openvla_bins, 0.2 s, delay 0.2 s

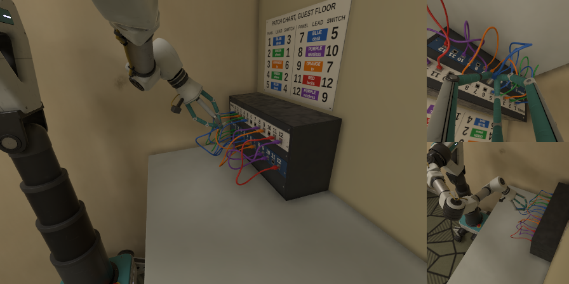R 16 -64 728, 55 57 61, -44 -42 79, 7, tips 0 -21 198, 4 1 200, -4 1 199. Base. Camera 1262, -6 -92 -40

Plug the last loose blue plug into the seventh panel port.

151 131 137 128 123 121 17 128 128 128 128 128 128 128 128 128 128 128 128
